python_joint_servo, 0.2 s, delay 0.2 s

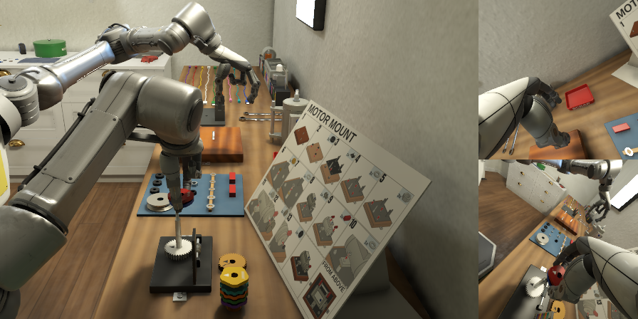R joints 75 47 -40 107 107 -82 -20, 580 -48 148, 1 2 -100, -10 99 2, 41, tips 14 22 134, 26 78 136, 6 80 135, -11 45 61. L joints 76 90 -55 118 73 -83 67, 623 418 205, 2 0 -100, -94 -33 -2, 63, tips 12 -11 134, 26 -90 135, 7 -91 135, -11 -43 71. Torso joints 538. Base. Camera 774 -746 536, -11 91 -40, 99 13 2
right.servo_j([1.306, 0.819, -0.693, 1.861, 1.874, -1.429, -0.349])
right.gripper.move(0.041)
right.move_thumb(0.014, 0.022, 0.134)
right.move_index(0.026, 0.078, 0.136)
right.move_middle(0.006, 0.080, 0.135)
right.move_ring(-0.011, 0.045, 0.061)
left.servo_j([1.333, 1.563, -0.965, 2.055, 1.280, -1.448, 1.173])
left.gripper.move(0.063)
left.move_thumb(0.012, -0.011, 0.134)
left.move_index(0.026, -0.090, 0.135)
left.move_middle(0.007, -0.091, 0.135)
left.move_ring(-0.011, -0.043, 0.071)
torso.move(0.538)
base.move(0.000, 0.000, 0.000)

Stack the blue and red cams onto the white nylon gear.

right.servo_j([1.281, 0.826, -0.693, 1.898, 1.870, -1.412, -0.332])
right.gripper.move(0.026)
right.move_thumb(0.014, 0.029, 0.133)
right.move_index(0.025, 0.075, 0.135)
right.move_middle(0.006, 0.075, 0.134)
right.move_ring(-0.011, 0.046, 0.060)
left.servo_j([1.333, 1.563, -0.965, 2.056, 1.279, -1.447, 1.174])
left.move_ring(-0.011, -0.044, 0.071)
